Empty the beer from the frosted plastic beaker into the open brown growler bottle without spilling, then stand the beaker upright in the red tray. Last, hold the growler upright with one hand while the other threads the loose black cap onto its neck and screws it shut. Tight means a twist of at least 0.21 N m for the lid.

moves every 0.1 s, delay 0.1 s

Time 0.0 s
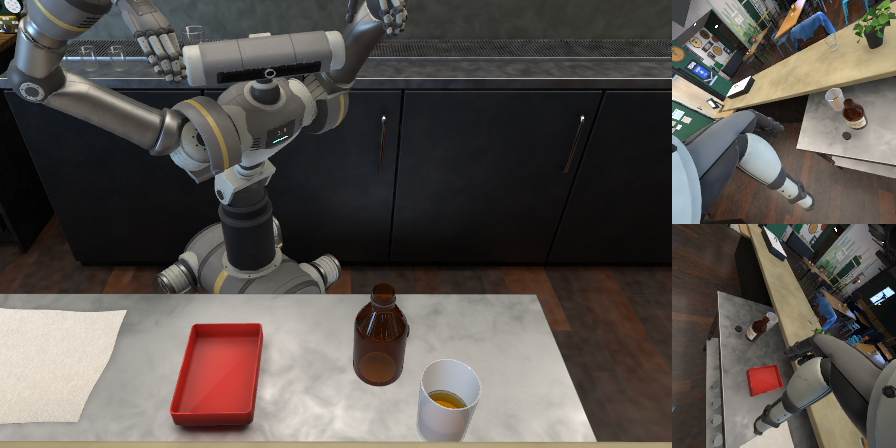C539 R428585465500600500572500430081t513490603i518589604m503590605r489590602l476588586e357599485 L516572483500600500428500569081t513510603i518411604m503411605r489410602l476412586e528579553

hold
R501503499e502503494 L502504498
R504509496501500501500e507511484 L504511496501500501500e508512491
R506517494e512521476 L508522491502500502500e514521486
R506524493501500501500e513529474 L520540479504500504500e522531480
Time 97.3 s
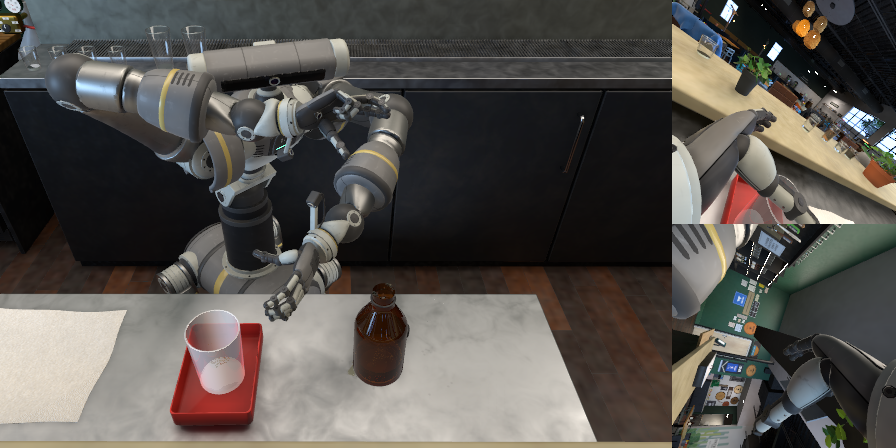C539 R514601438573515434565454561081t513489603i520589604m506590605r491534556l482533550e389590460 L470651402405515473473502596081t513528592i518394593m503393594r489393591l475398573e531629507

R501501500504499499500
hold
hold
hold
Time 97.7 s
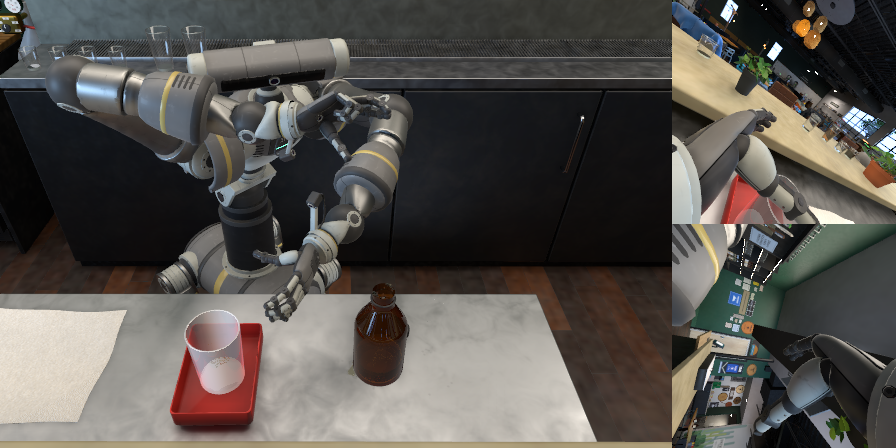C539 R514602438574517435563450559081t513489603i520589604m506590605r491534556l482533550e390591459 L470651401405515473473502596081t513528592i518394593m503393594r489393591l475398573e531629507

hold
R501503500502502501500t500502501i500495501m500498500 L507501507500498500500
R503506500504504502500t500505501i500492501m500495500 L515501514500497500500e531519514
R507510502508506504500t500504501m500495500e511485513 L527501525500495501500e547539524
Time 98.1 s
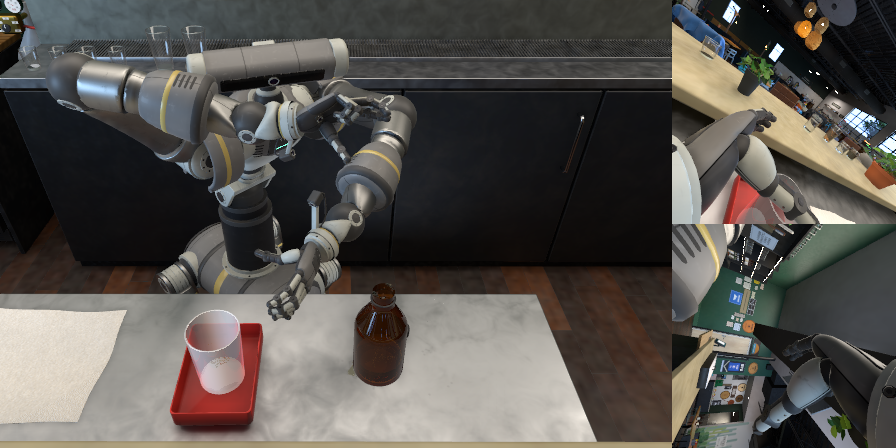C539 R514603437573519434565450557081t513491604i520586605m505588605r491534556l482533550e390590460 L472651403405515471471502596081t513528592i518394593m503393594r489393591l475398573e533630509

R508514500512508506500t500504501m500495500e515483516 L534502533500493501500e554563533
R508517500513509507500m500499500e519482518 L539503538499492501500e547571538
R509517500514510508500t500511502i500495501m500496501r500500499l501500499e519485513 L541503539499492501500e535557541
R508517501514510508500t500501500i501500500m500499500r500500499l501500500e516492502 L540501538499492501500
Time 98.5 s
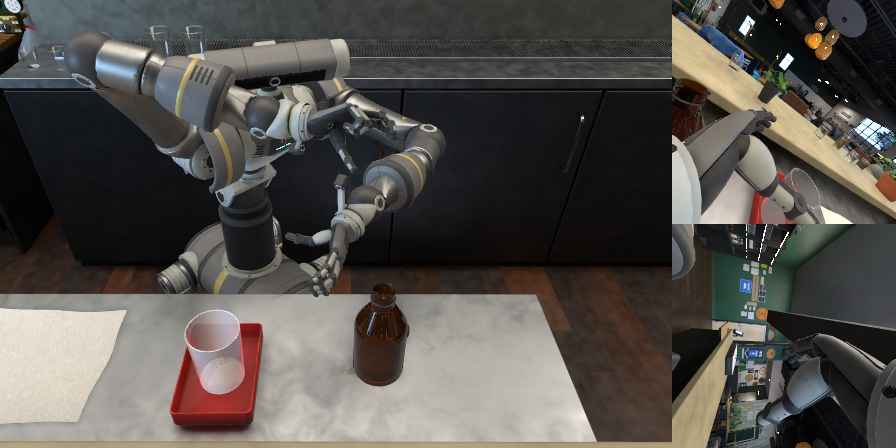C539 R517610437562538431576448540074t513496605i520581605m505584605r491534556l482533550e397582467 L487653418409513460460502592081t513528592i518394593m503393594r489393591l475398573e554655523

R508518500514510507500t500501500i500499500m500499500r501500500e515499493 L539504536500492501500
R509519499515510507500t500510501i500495501m500494500r500500499l500500499e515502488 L543509530500492501500
R510520499515510508500t500498499i500501500m500499500r500500501l500500501e516504486 L547512524500492501500
R508518500514510508500t500500499i500501500m500499500l500500501e517505486 L548513518499493501500
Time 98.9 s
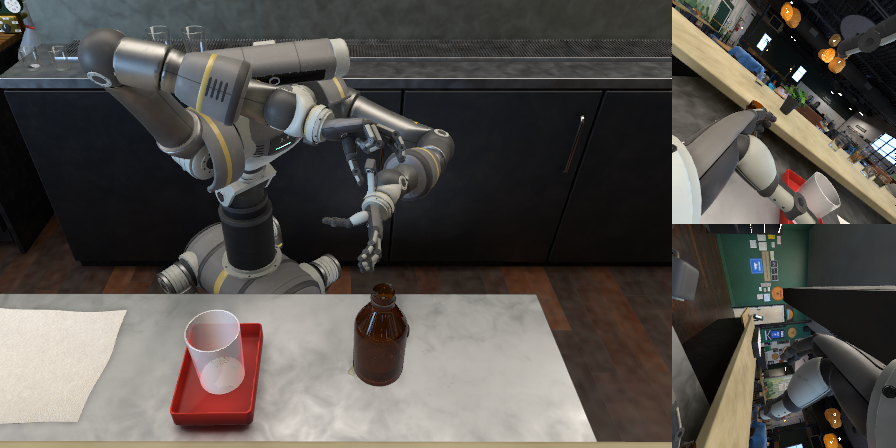C539 R521619437545559433586452516062t513503606i520577606m505579606r492534555l482533549e404581465 L506655433415512449448502586081t513528592i518394593m503393594r489393591l475398573e564668542

R508518500514510507500t500494499i500504499m500502500r500500501e518506485 L548518512499493501500
R509519498515509507500t500497499e519507483 L550521506500493501500
R509519498515509508500e520510482 L550522504500493501500
R508518499514510508500e521512481 L549520504499493501500
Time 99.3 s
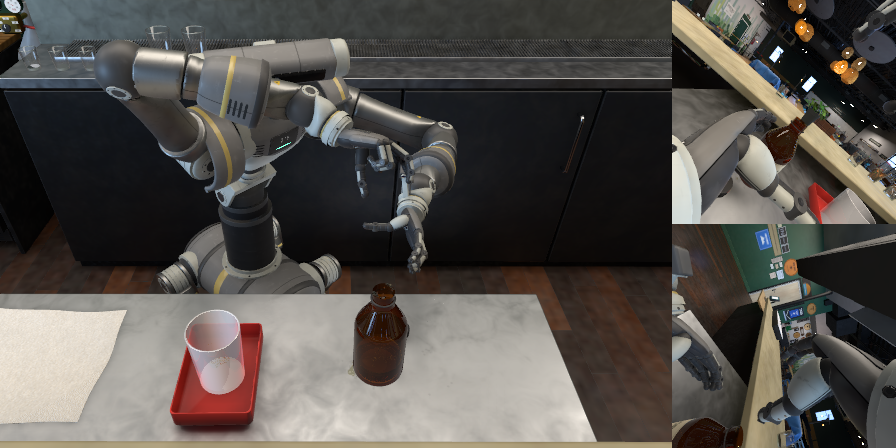C539 R524627438528577443592462494070t513498605i520580605m505580606r492534556l482533550e412584458 L528663438421510439439502579081t513528592i518394593m503393594r489393591l475398573e569671557

R509520499514510508500e523514480 L549522503500493501500
R510520498514510507500e523517479 L550520503500493501500
R509521498514510507500e523520478 L545519504500493501500
R509526496514510507500e524525476 L534515503500495501500
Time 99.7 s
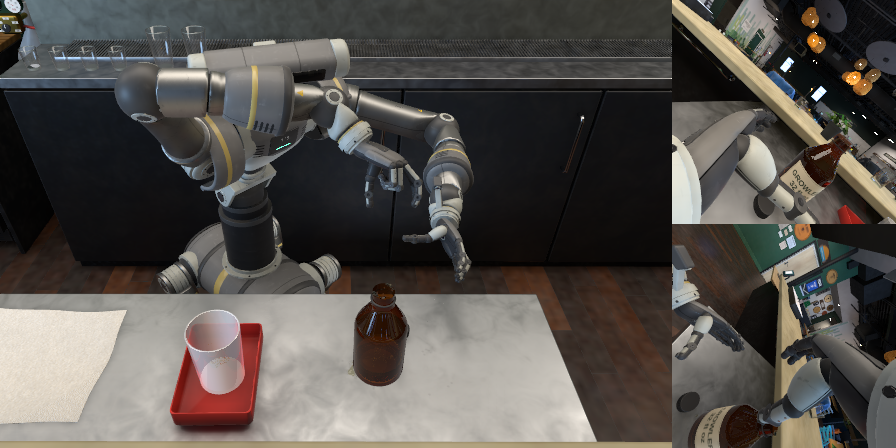C539 R527637438509590458594478473070t513498604i520581605m505580606r492534556l482533550e423590450 L550672441428509431431501572081t513528592i518394593m503393594r489393591l475398573e571668565

R510532494514509507500e524529476 L522509501500497500500
R510537493512508506500e524532477 L510504500
R509540492510507505500e520534479 L503502499
R507538492507505503500e514530483
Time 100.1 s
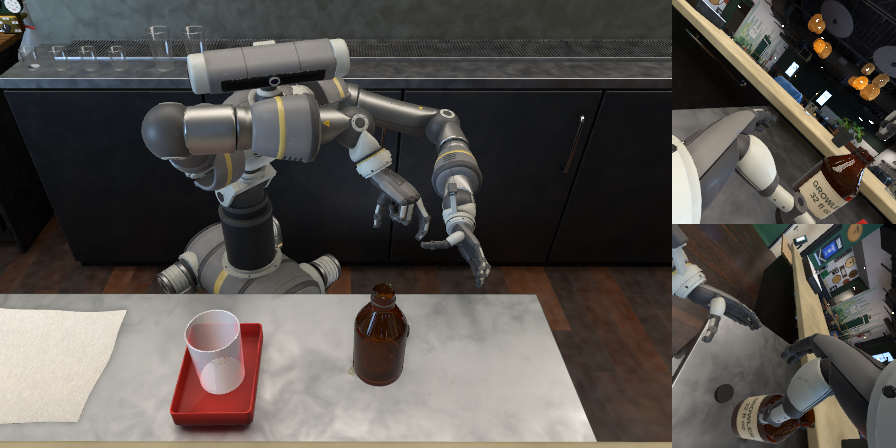C539 R531652436494597476590495457070t513498604i520581605m505580606r492534556l482533550e434603440 L558676441431509428428501569081t513528592i518394593m503393594r489393591l475398573e572666567

R505536491503502502500e512530485
R505536491501501501500e508528487
R504536491e505523490
R503533491
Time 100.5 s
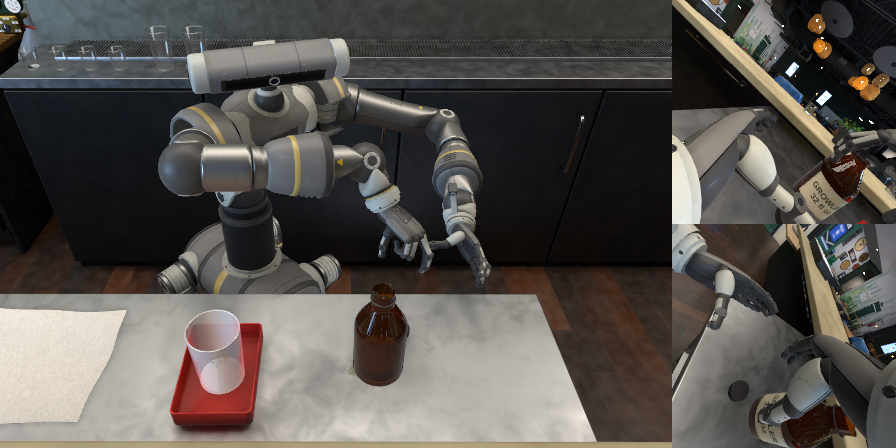C539 R534668432491598481589500454071t513498604i520581605m505580606r492534556l482533550e440616433 L558676441431509428428501569081t513528592i518394593m503393594r489393591l475398573e572666566

R503533491 L500499501
R504534491
R503532492
R502523494
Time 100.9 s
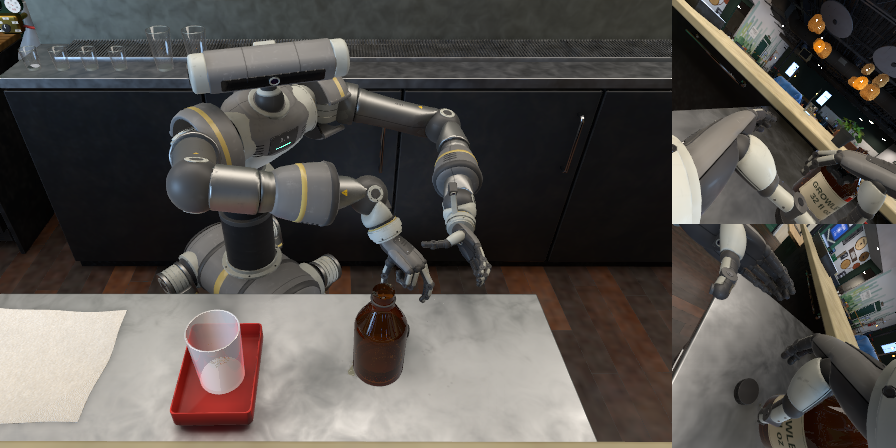C539 R535683428491598481589500454071t513498604i520581605m505580606r492534556l482533550e442623431 L558676441431509428428501569081t513528592i518394593m503393594r489393591l475398573e572666567

R502514497
R501507499
hold
hold
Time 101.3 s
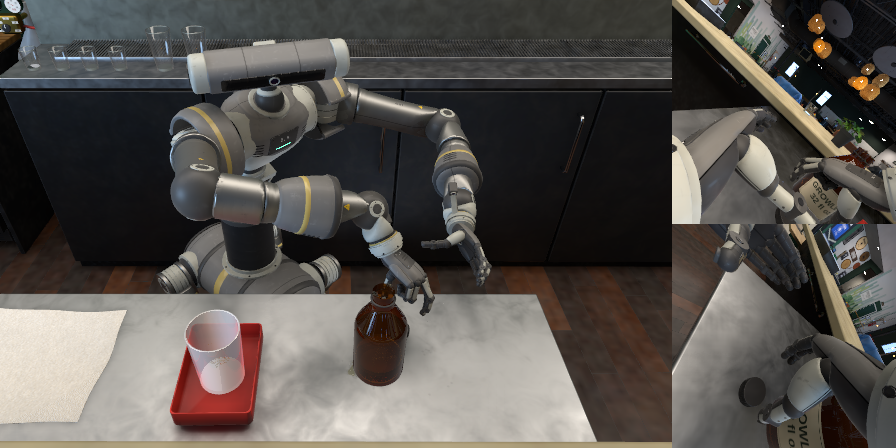C539 R536689427491598481589499454071t513498604i520581605m505580606r492534556l482533550e444626430 L558676441431509428428501570081t513528592i518394593m503393594r489393591l475398573e572666567

hold
R499507499t500505500i500496500m500497499
R498516497t500506501i500498501m500498500l500500499
R496526496501499500500t501520500i499491500m500491499r500500498l500500498e499516495
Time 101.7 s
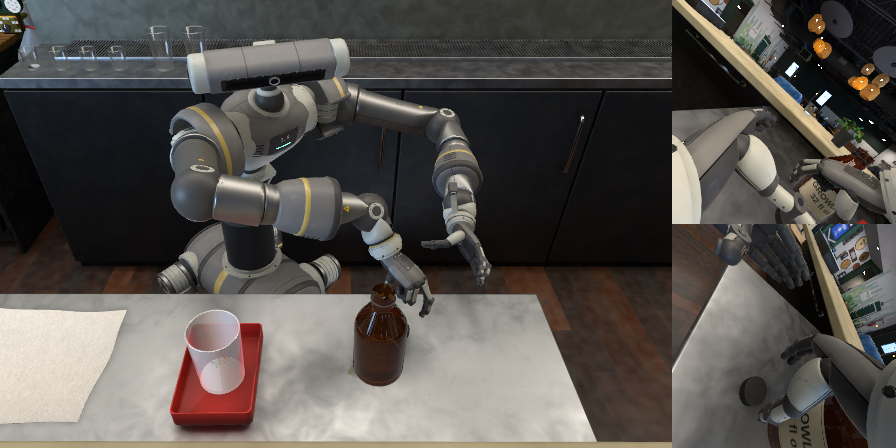C539 R536691427491598481589499454066t513500604i520579605m505579605r492534556l482533550e444627430 L558676441431509428428501569081t513528592i518394593m503393594r489393591l475398573e572666567

R496530495t500501500i500498500m500498500r500500499l500500499e499518495
R497527496t500510500i500495500m500494500r500500499e501515497
R498520498t499492499i501503499m500502500r500500501l500500501e502510498
R499514499e502507499
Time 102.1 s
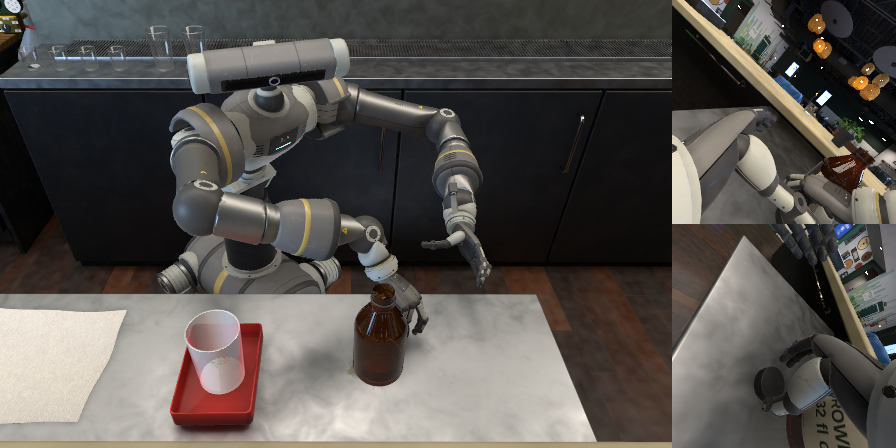C539 R534703425491598482589500455050t513510605i520573606m505573605r492534555l482533549e443633428 L558676441431509428428501569081t513528592i518394593m503393594r489393591l475398573e572665567

R500509499500500501500i500503500m500503500e502505499
R500503500
R500501501500500500500
R500500500
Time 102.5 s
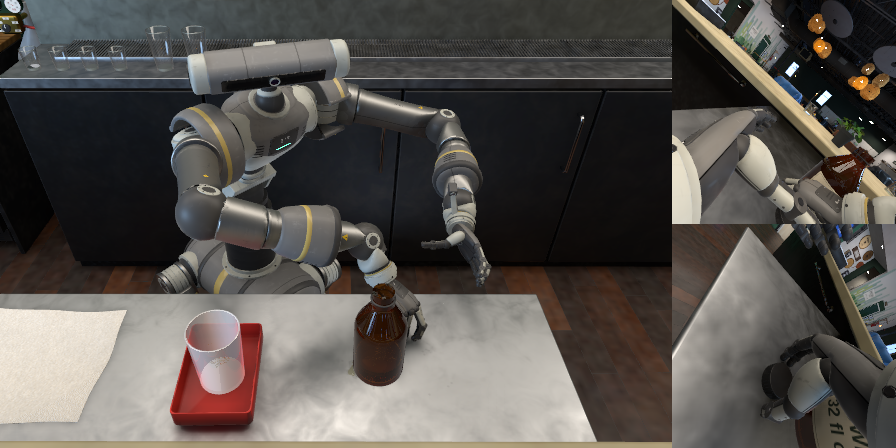C539 R534706425490598482589500455061t512503604i520577606m505576605r492534556l482533550e444636428 L558676441431509428428501570081t513528592i518394593m503393594r489393591l475398573e572666567

hold
Rt501504501m500498500
Rt501507501i500496500m500495500
Rm500495500
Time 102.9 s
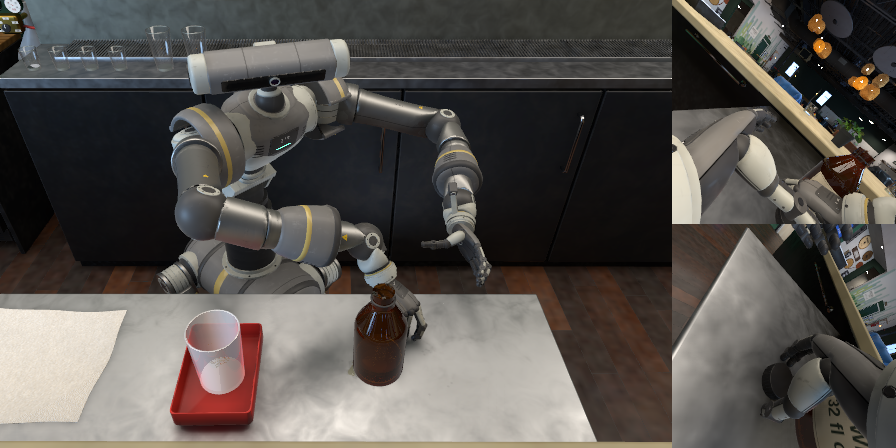C539 R534706425491598482589500455059t512505604i520577606m505575605r492534556l482533550e444636428 L558676441431509428428501570081t513528592i518394593m503393594r489393591l475398573e572666567

Rt500504500i500496500m500495500
Rt500503500i500496500m500495500
Ri500496500m500495500
Rt500503500i500496500m500495500
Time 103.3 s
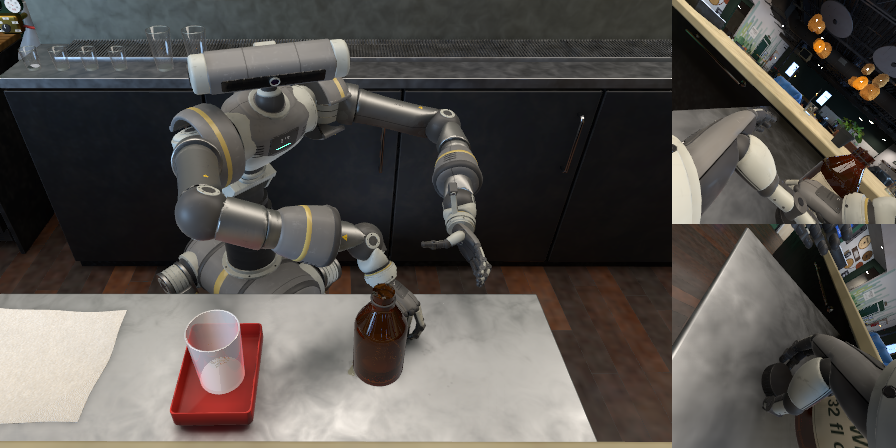C539 R534706425491598482589500455047t513510605i520572606m505568605r492534556l482533550e444636428 L558676441431509428428501570081t513528592i518394593m503393594r489393591l475398573e572666567

Rt500503500i500496500m500495500
Rt500504500i500495500m500495500
Rt500499500m500499500
Ri500495500m500501500
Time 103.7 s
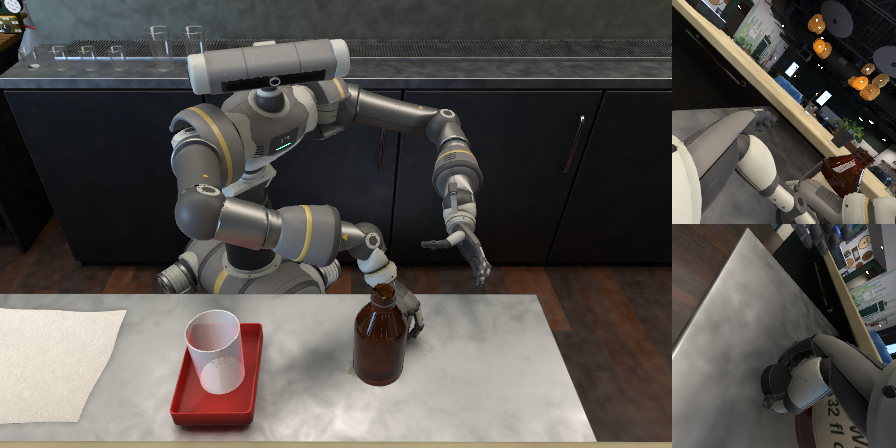C539 R534706425491598482589500455041t513512605i520567606m505564606r492534556l482533550e444636428 L558676441431509428428501570081t513528592i518394593m503393594r489393591l475398573e572666567

Ri500495500
Ri500495500
Ri500494500
Rt500505499i500498499m500497499
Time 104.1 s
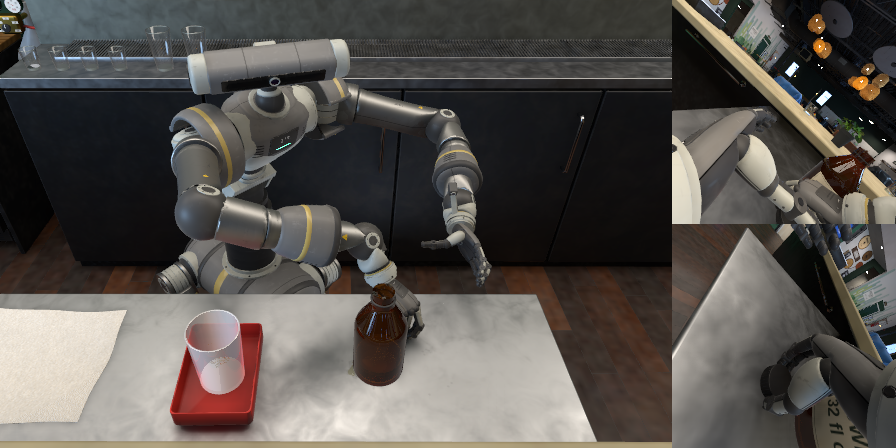C539 R534706425491598482589500455042t513510605i520563606m505565606r492534556l482533550e444636428 L558676441431509428428501570081t513528592i518394593m503393594r489393591l475398573e572666567

Rt500513499i500496499m500494499r500500498l501500498
Rt501519497i499493498m500492498
Rt501518497i499491499m500492498r500500497
R500499500t502519496i499489498m500490497l501500498
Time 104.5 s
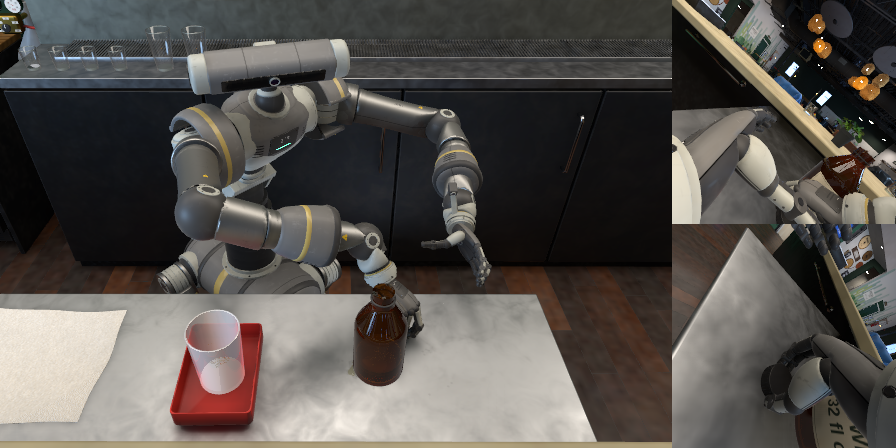C539 R534706425491598482589500455037t513513605i520563605m505563605r492534554l482533548e444636428 L558676441431509428428501570081t513528592i518394593m503393594r489393591l475398573e572666567

R500494500r500500498
R501488501r500500498l500500498
R502477502r500500498l500500498
R502468503500499500500
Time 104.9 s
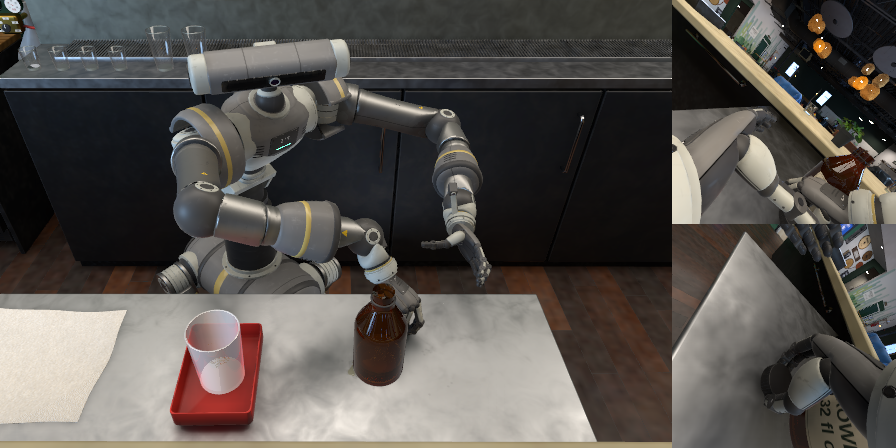C539 R534702425490598482589500455037t513513604i520563605m505562605r492534551l483533546e444634428 L558676441431509428428501570081t513528592i518394593m503393594r489393591l475398573e572666567

R501463503499497500500r500500498l500500498
R500461502499494500500
R500460502498490500500e487486502
R499460501497486500500r500501499l500501499
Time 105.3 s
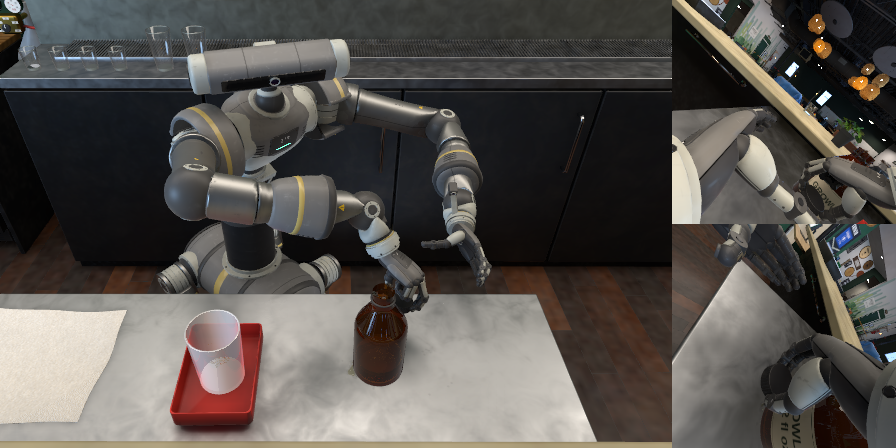C539 R535685426492598480592499461037t513513604i520563605m505562605r492533549l482533544e441626429 L558676441431509428428501570081t513528592i518394593m503393594r489393591l475398573e572666567

R497464499497484499500
R497469498497483499500
R497474498496483500500r499501499l500501500
R497475498496483499500
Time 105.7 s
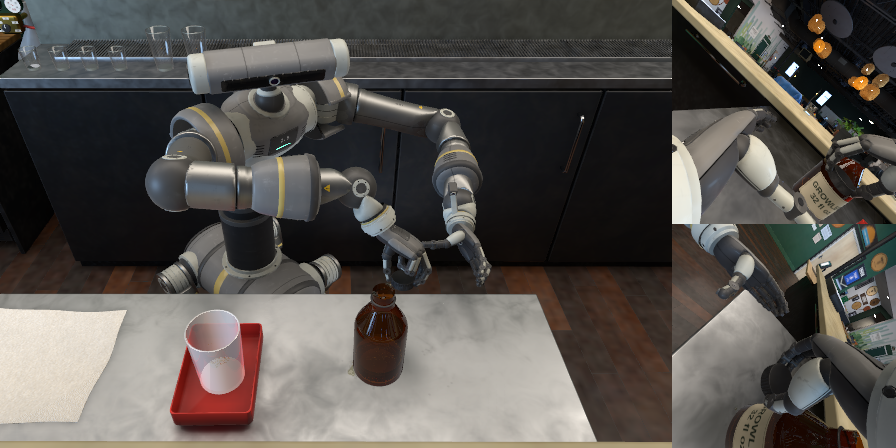C539 R534670426499596474599497485037t513513604i520563605m505562605r492534548l482534543e434621430 L558676441431509428428501570081t513528592i518394593m503393594r489393591l475398573e572666567

R497475498497483499500
R496475498496482500500
R496475498496482500500 L500500500
R497476497497483499500
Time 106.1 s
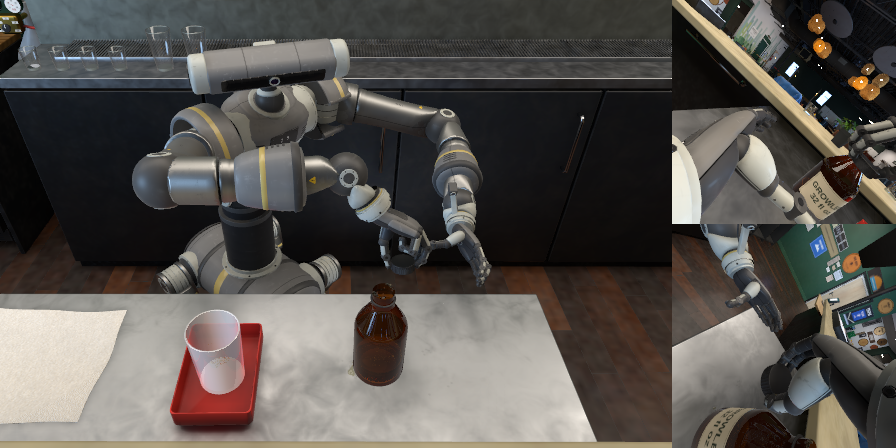C539 R533659425508595469599496512037t513513604i520563605m505562605r491535548l482535543e429620430 L558676441431509428428501570081t513528592i518394593m503393594r489393591l475398573e572666567

R495479495497483499500
R493482493496482500500
R491485488496482500500
R489489484496483499500 L499500499
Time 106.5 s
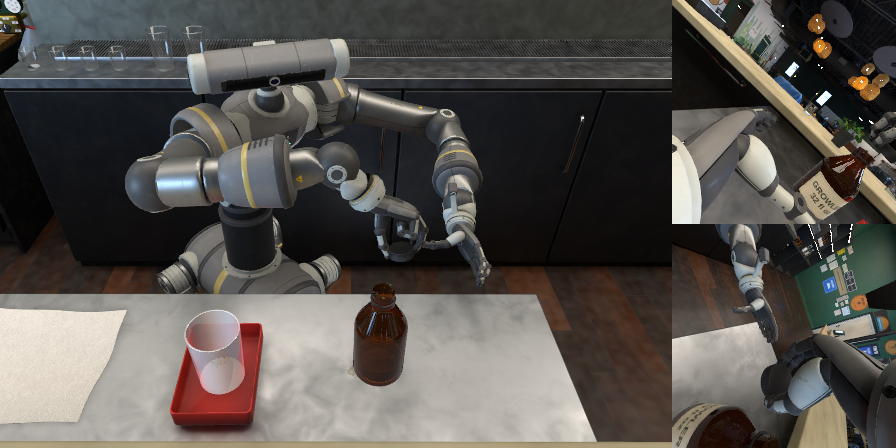C539 R531649422518593467592496539037t513513604i520563605m505562605r491535548l482535543e426621429 L558676441431509428428501570081t513528592i518394593m503393594r489393591l475398573e572666567

R487496480497485499500e494515495 L495502494
R487501478497487500500 L488504488
R488506479497490500500 L479507478501500501500
R489507482498492500500 L470510469
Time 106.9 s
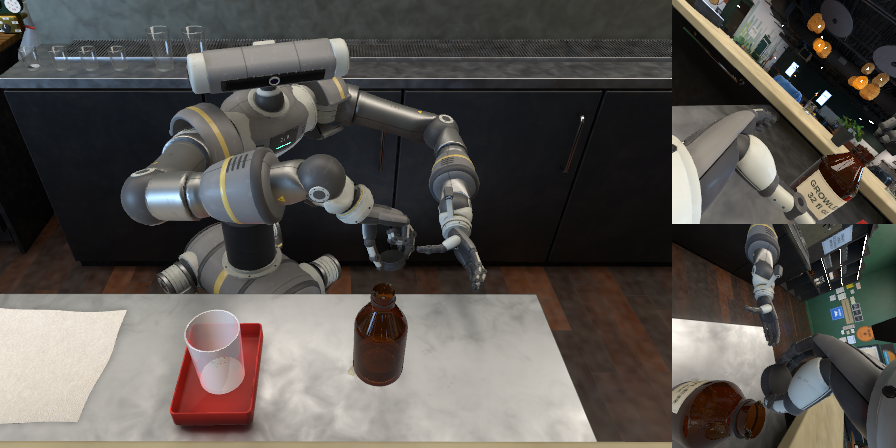C539 R526648413526591468582497558037t513513604i520563605m505562605r491535548l482535543e424627427 L554677437431509428428501570081t513528592i518394593m503393594r489393591l475398573e571669564

R490507483499493500500 L466511464
R491506484499494500500 L468511466
R493505489499496500500 L476507475
R496503494499498500500 L485504485
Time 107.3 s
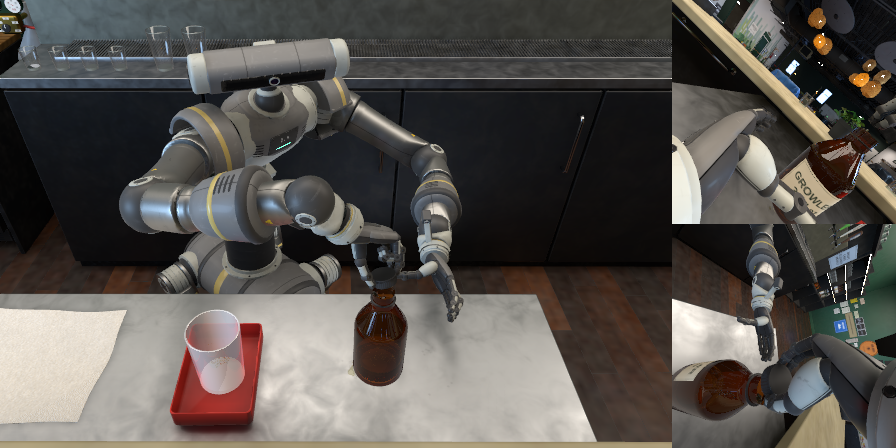C539 R522651406529590469575498566037t513513604i520563605m505562605r491535548l482535543e422630426 L541682422430509429428500570081t513528592i518394593m503393594r489393591l475398573e562683549

R498501498499499500500 L493502493
hold
hold
hold
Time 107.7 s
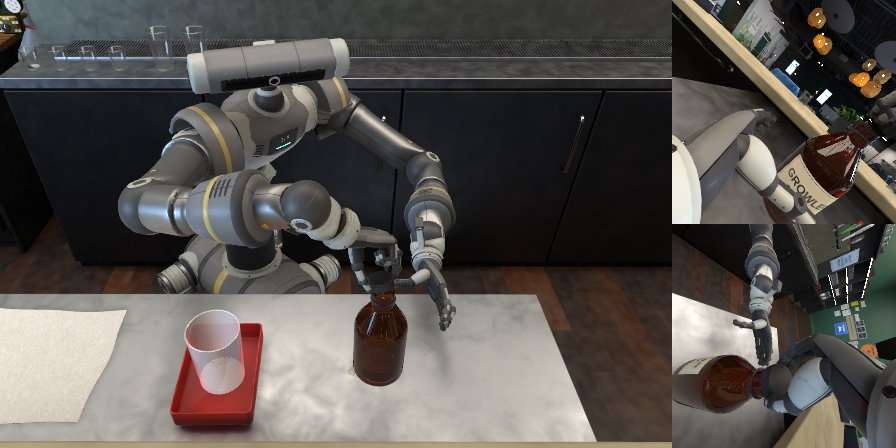C539 R521651405530590468574499567037t513513604i520563605m505562605r491535548l482535543e422631426 L538682419431509429428500570081t513528592i518394593m503393594r489393591l475398573e559686545

R500500500 L496501496r500501501l500501501
L491502491t500496502i500502501m500501500
L484503484t500500501i500501501m500501501
L480503480t500499501i500501501
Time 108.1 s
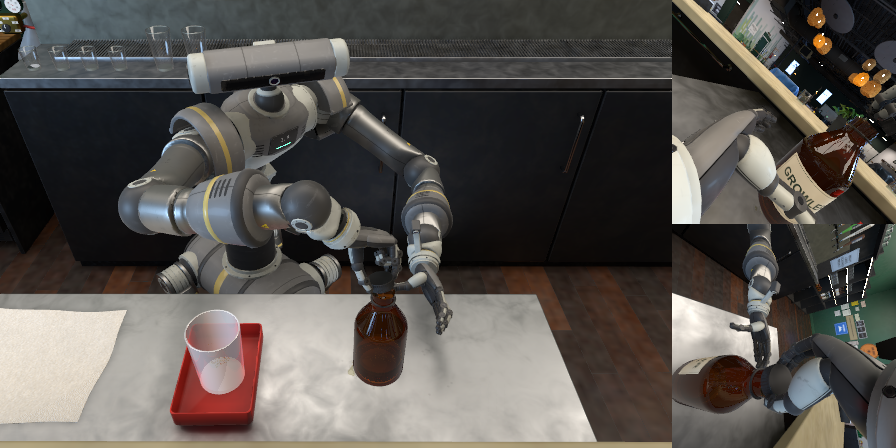C539 R521651405530590468574499567037t513513604i520563605m505562605r491535548l482535543e422631426 L536683416431509428428500570081t513526593i518395593m503394594r489394592l475399574e557687542

L479503479t500495504i500503502m500502501
L480502480t500501499i500501500m500500501
L483502483t499502499i500499500
L487501487500499501500i500498499m500499500
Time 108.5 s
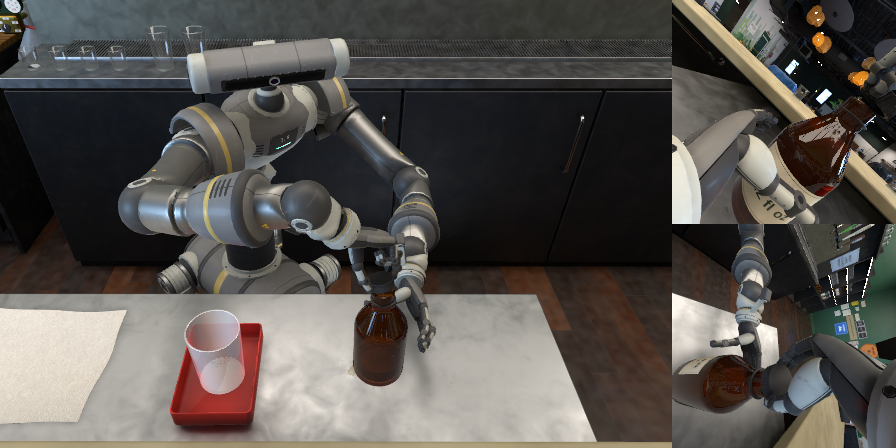C539 R521651405530590468574499567037t513513604i520563605m505562605r491535548l482535543e422631426 L527684407430509429428500570081t513525595i518397595m503395595r489394592l475399574e549690533

L491500491
L494501495500500500500
L498500498
hold
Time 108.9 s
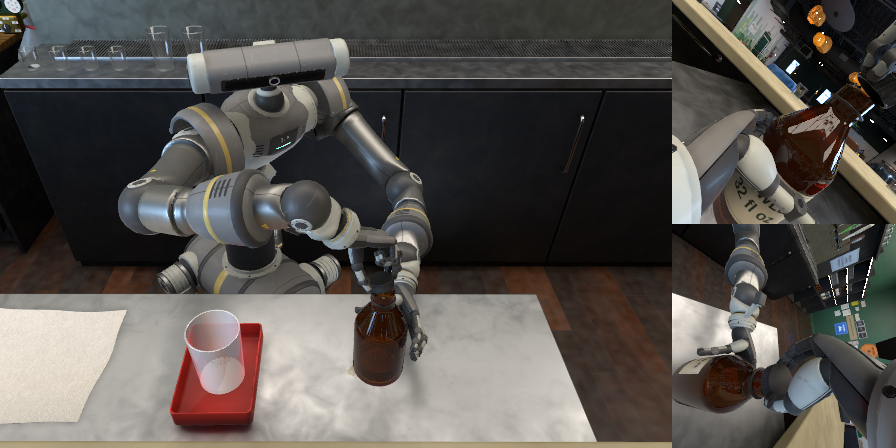C539 R521651405530590468574499567037t513513604i520563605m505562605r491535548l482535543e422631426 L523685404431508428428499569081t512527594i518395594m503394595r489394592l475399574e545691529

L500499500
hold
Lt501498501i500502502m500503502r500503502l500501501
L500500500t501495503i500505504m500506504r500507504l501503503
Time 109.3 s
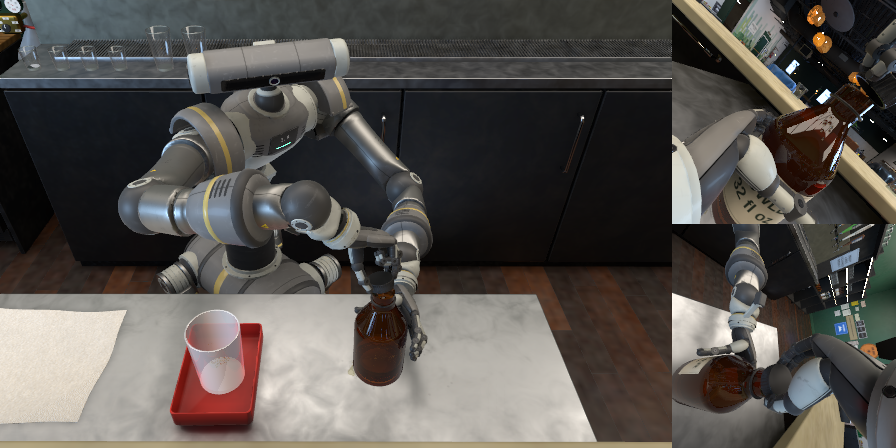C539 R521651405530590468574499567037t513513604i520563605m505562605r491535548l482535543e422631426 L523684404431508428428499569081t512527594i518395594m503394595r489394592l475399574e545691528

Lt500495503i500506504m500506504r500507504l501503503
Li500507504m500505503r500506504l501503503
Li500506503m500505503r500504503l500504503
Lt500498501i500505503m500505503r500504503l500504504
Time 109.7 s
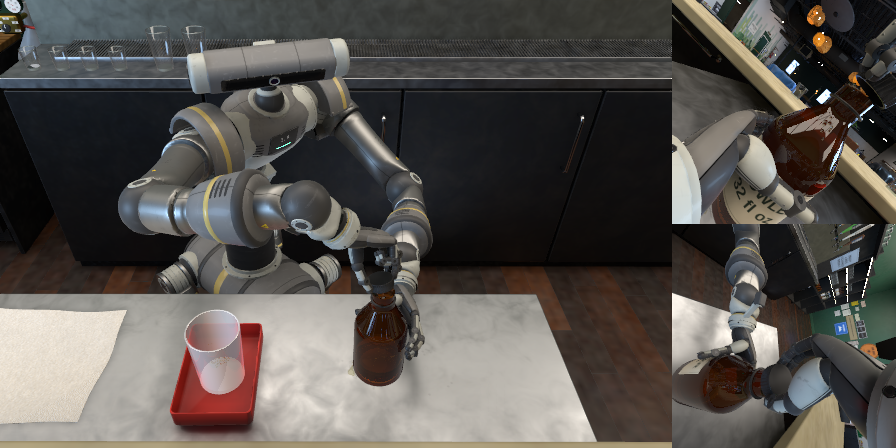C539 R521651405530590468574499567037t513513604i520563605m505562605r491535548l482535543e422631426 L523684404431508428428500569081t513522597i518402599m503401600r489402597l476402578e545691528

Lt500498502m500505503r500505503l500504504
Lt500496502i500503502m500505503r500506503l500505504
Lt500496502i500504502m500505502r500506502
Lt500496502i500504503m500505502r500505501l500505503
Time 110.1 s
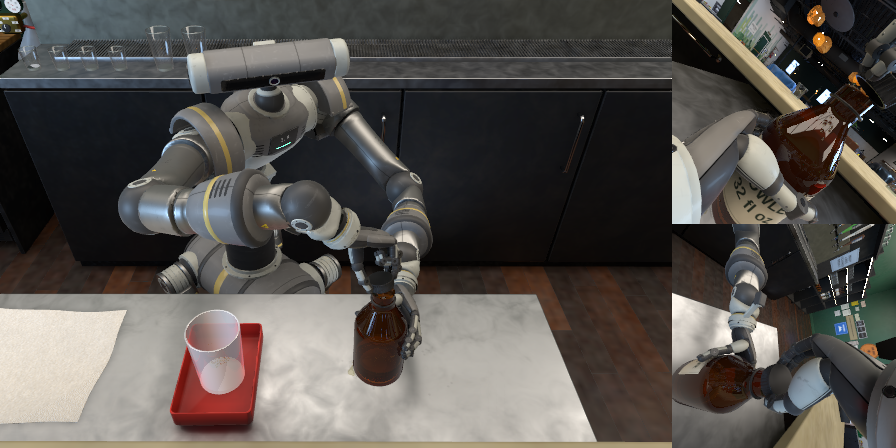C539 R521651405530590468574499567037t513513604i520563605m505562605r491535548l482535543e422631426 L523684404431508428428500569081t513518599i518407602m503408604r489408601l476408583e545691528

Lt500496502i500501501m500505501r500504501l500505503
Lt500496502i500499499r500506501
R500500500 Lt500501500m500501500r500506500l500501501
Rt503518497i498488498r500501499l500501499 Lt500491503i500507503m500503501r500502500l500503502
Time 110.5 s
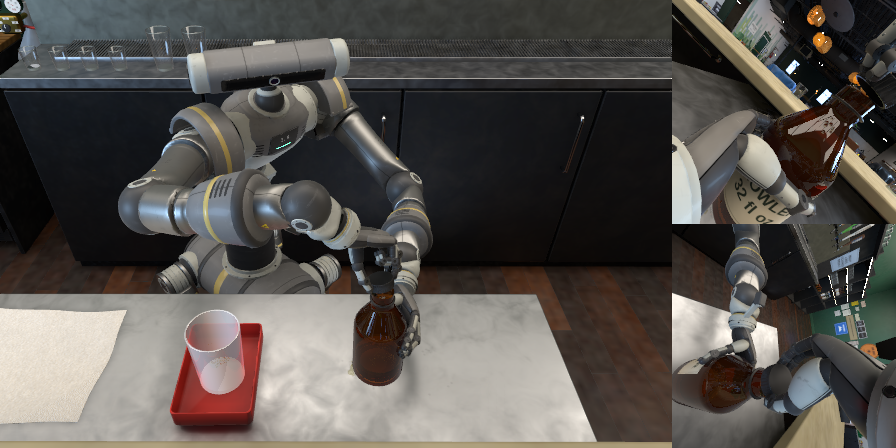C539 R521651405530590468574499567037t513513604i520563605m505562605r491535548l482535543e422631426 L523684404431508428428500569081t512515601i518408602m503412605r489412602l476413586e545691528

Lt500480504i500512504m500507501r500504501
Lt501471504i500516504m500509501r500505501
Rt500517497i499491498m500493498 Lr500506501
Lt500475503m500511501r501507502l500502501
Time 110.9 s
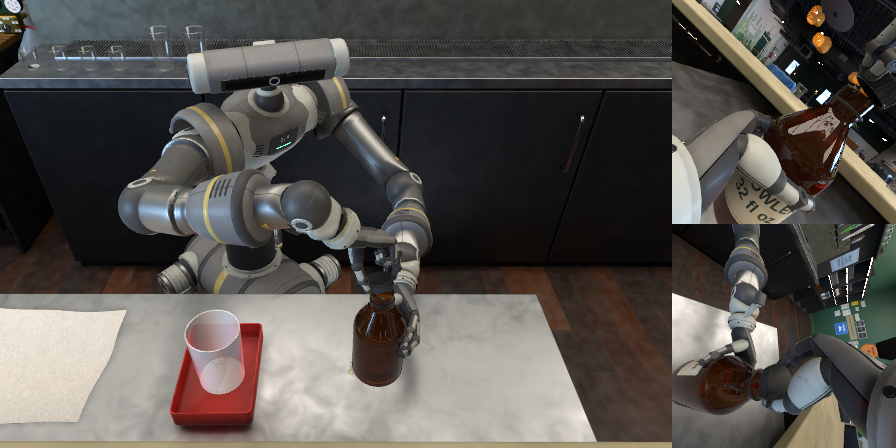C539 R521651405530590468574499567037t515512605i520562606m505561605r491536547l482536542e422631426 L523684404431508428428500569081t513512602i518410603m503411605r489412601l476415588e545691528

Lt499476503r501508502
hold
hold
hold
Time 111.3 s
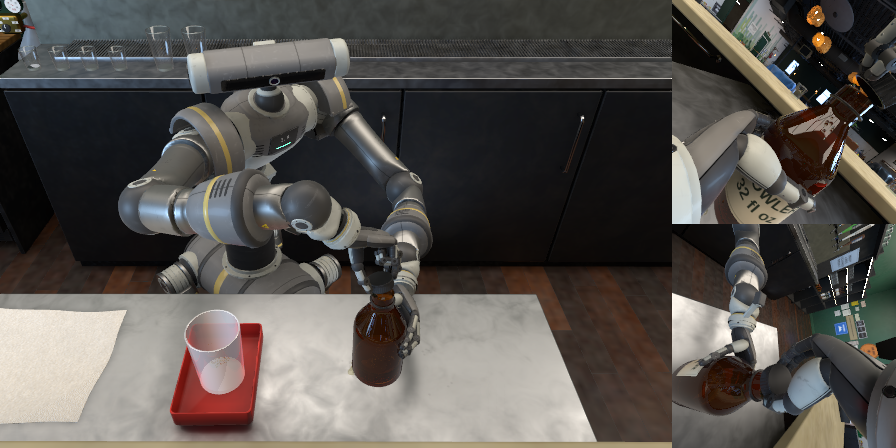C539 R521651405530590468574499567037t514513605i520562605m505562605r491536547l482536542e422631426 L523684404431508428428500569081t513512603i518410603m503411605r490412602l476416588e545691528

hold
Lt498476503r500507502
hold
R500502498502500501500
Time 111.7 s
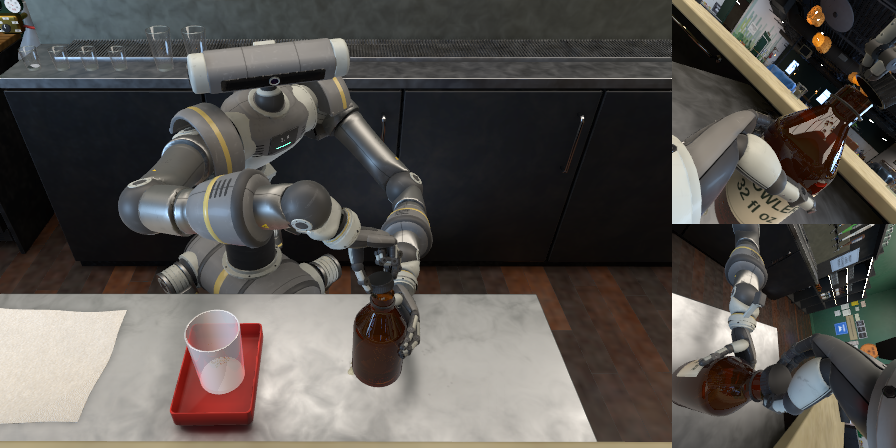C539 R521651405530590468574499567037t514513605i520562605m505562605r491536547l482536542e422631426 L523684404431508428428500569081t513512602i518410603m503411605r489411602l476416588e545691528

R501504497504499501500
R501505498
R500505499501500500500t499517497
R501503499 Lt497476503l501501501
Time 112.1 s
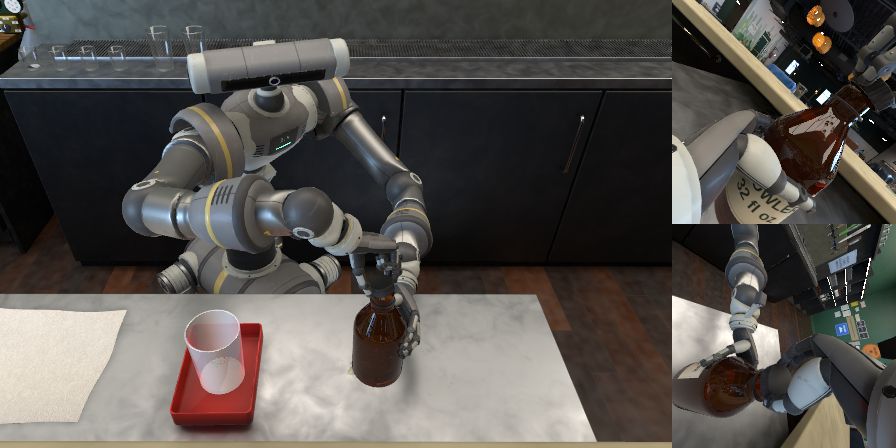C539 R521653404529591472574497567037t514513605i520562605m505562605r491536547l482536542e423632426 L523684404431508428428500569081t513512602i518410603m503411605r489411602l476416588e545691528

R502501498
R503501497
R503501497500500501500
R502501497503500503500
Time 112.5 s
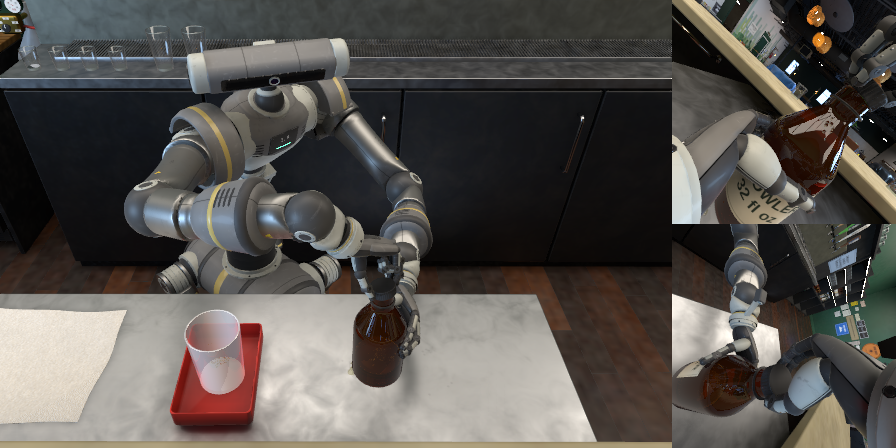C539 R522654403529592472574497567037t513513605i520562605m505562605r491536547l482536542e424632426 L523684404431508428428500569081t513512602i518410603m503411605r489411602l477416588e545691528

R502501498506500505500
R502502498507500507500t501518497i499489498m500492498 Lt497477503m501512501r501507502l500502501
R502502498508500507500t502519497m500491498
R502502498508500507500t502519496
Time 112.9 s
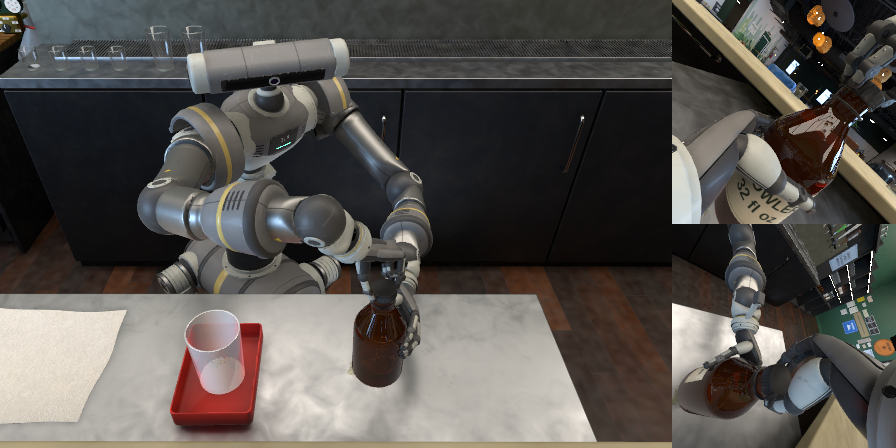C539 R523655402521596480574498567037t513513605i520562605m506562605r491536547l482536542e430631426 L523684403431509428428500569081t513512602i518410603m503411605r489411602l477416588e545691528

R501503499507500507500t501519496
R500504500505500504500
R499504500
R499502500 Lt496478503r501506501
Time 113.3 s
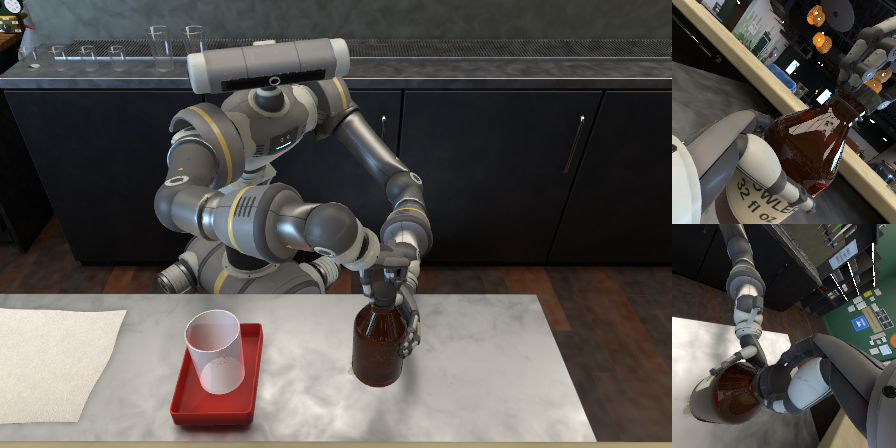C539 R523656403513599489574498567037t513513605i520562605m506562605r491536547l482536542e436631427 L523684404431509428428500569081t513512602i518410603m504411605r490411602l477416588e545691528

hold
hold
hold
hold
